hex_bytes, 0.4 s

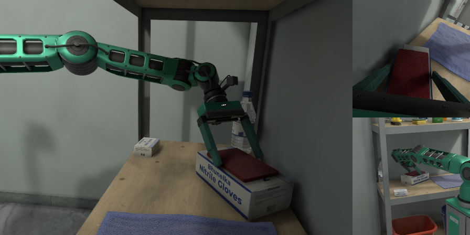R 178 256 584, 29 73 -62, -91 0 -42, 128. Camera 347, 1 25 97, 100 -4 0

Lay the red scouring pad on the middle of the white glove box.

80E82C71788382A753000
